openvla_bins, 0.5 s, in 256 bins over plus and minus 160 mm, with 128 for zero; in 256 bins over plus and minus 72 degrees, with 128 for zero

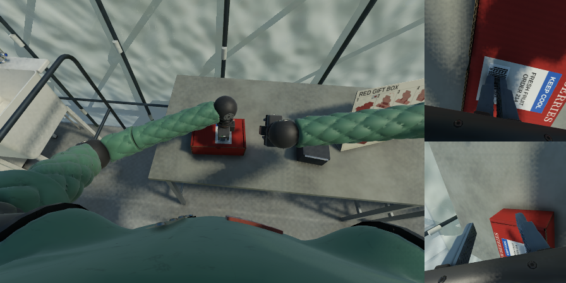R 220 -52 763, 3 -14 99, -3 99 14, 60. L 48 -18 858, 0 50 87, 4 -87 49, 6. Base. Head 3 60. Camera 832, 0 -50 -87

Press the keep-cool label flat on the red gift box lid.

128 128 129 128 128 128 140 114 106 98 128 128 128 107 128 128 128 128 128
